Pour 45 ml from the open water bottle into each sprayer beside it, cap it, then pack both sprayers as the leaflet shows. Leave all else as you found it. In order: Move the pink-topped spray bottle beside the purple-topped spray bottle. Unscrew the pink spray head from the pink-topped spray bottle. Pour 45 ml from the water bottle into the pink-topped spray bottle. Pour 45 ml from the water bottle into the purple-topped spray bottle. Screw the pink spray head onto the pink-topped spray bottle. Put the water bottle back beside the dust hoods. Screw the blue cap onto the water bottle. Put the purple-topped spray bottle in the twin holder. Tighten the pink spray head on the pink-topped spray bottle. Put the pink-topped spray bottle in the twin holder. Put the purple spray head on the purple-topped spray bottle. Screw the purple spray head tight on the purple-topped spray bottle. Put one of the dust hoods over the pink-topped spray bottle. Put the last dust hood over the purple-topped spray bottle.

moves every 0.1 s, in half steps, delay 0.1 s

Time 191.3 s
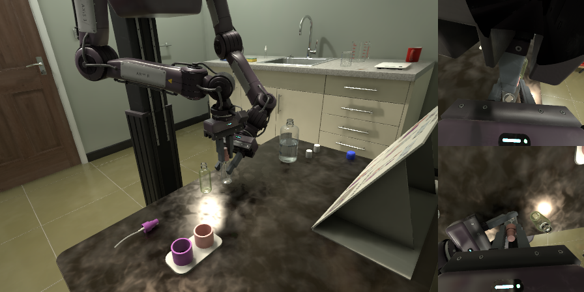C525 R498591414500600500435500424022e412518431 L495599410445547431422500562033e507516506

R497498500500398500500
R497498500500398500500
R497498500500398500500
R497498500500398500500e516500465
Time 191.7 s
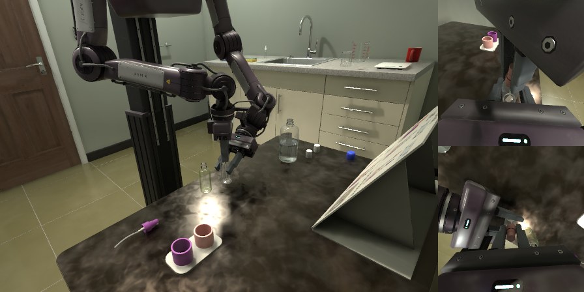C525 R498591414500600500508500400022e413518427 L495599410446547431421500562033e506516506

R497498500499398501500
R499498499500398500500
R499498499500396500500
R500498500500396500500
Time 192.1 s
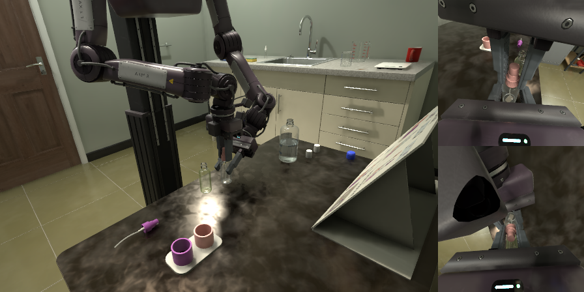C525 R498591414500600500576500435022e416517417 L495599410446547431421500561033e507516506

R500498500500398500500
R500498500500398500500
R500498500499398499500
R500498500499398499500e520480444
